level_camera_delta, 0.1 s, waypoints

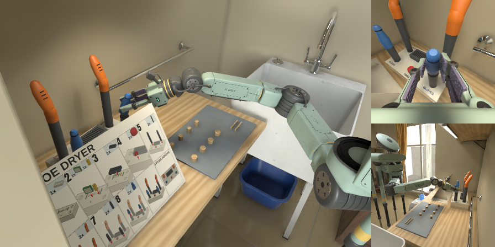R -175 517 766, -91 41 -8, -9 0 100, 32. Base. Camera 1514, 4 61 79, 100 -6 0

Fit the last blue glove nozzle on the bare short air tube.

R496502501502500484468 B501499500
